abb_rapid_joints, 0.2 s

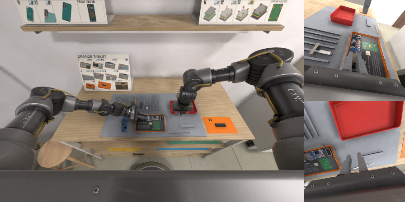R joints 92 24 -116 108 -66 -6 -7, 468 -178 84, 0 0 -100, 1 -100 0, 19. L joints 70 31 -122 90 3 17 -122, 481 43 26, 1 -87 -50, -100 0 -1, 13. Torso joints 780. Base. Head 0 52. Camera 124 0 669, 62 0 -79, 0 -100 0
T_ROB_R: MoveAbsJ [92.3,23.6,-115.6,108.4,-66.0,-5.8,-7.2], vmax, fine, tool0;
T_ROB_R: g_MoveTo 19.4;
T_ROB_L: MoveAbsJ [70.3,31.2,-122.1,90.1,3.0,17.4,-122.4], vmax, fine, tool0;
T_ROB_L: g_MoveTo 12.6;
Set_torso [780.2];
Set_base [0.0,0.0,0.0];
Set_head [0.0,52.1];

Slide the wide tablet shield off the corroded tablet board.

T_ROB_R: MoveAbsJ [92.3,23.5,-115.6,108.3,-66.0,-5.7,-7.3], vmax, fine, tool0;
T_ROB_L: MoveAbsJ [70.2,31.1,-122.3,89.9,2.7,17.3,-122.6], vmax, fine, tool0;
T_ROB_L: g_MoveTo 9.6;
